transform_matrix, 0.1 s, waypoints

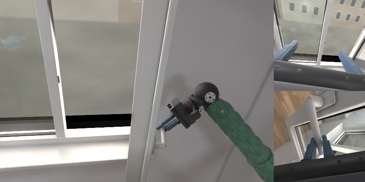R 735 2 1465, -9 73 -68, 12 68 72, 17. L 635 554 1676, 99 -8 -7, -9 -99 -9, 110. Camera 189 231 1980, 83 -19 -53, -16 -98 9
right matrix: -0.989 0.124 -0.086 0.735 0.022 0.681 0.732 0.002 0.149 0.722 -0.676 1.465; gripper: 0.017
left matrix: 0.064 -0.090 0.994 0.635 -0.092 -0.992 -0.083 0.554 0.994 -0.087 -0.072 1.676; gripper: 0.110

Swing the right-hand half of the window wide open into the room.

right matrix: -0.989 0.107 -0.105 0.733 -0.003 0.685 0.729 -0.006 0.150 0.721 -0.677 1.464; gripper: 0.000
left matrix: 0.063 -0.089 0.994 0.635 -0.093 -0.992 -0.083 0.554 0.994 -0.087 -0.071 1.676
